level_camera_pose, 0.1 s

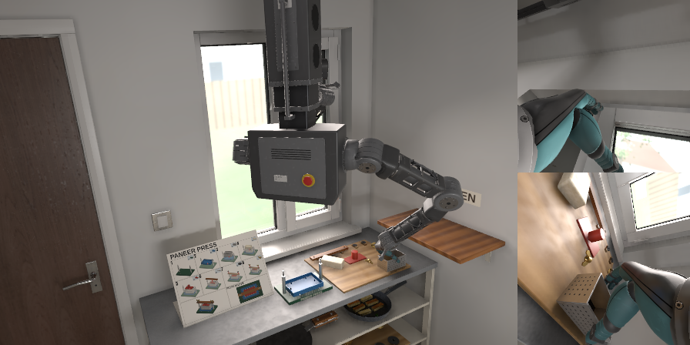R 575 915 1526, 57 78 25, -41 1 91, 86, tips 15 -4 125, 23 97 126, 6 97 125, -10 40 66. L 219 12 1747, -11 -13 98, 48 86 17, 96, tips 15 12 123, 21 -106 124, 4 -106 125, -13 -107 122. Base. Camera 982, -2 28 96, 100 7 0
R644729632557578525459501591086t500500500i500500500m500500500r500500500 L555503687489487598548586517096t500500500i500500500m500500500r500500500 B500500500

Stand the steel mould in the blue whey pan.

R645731632557578525459501591087i501501500m500499500r500501500
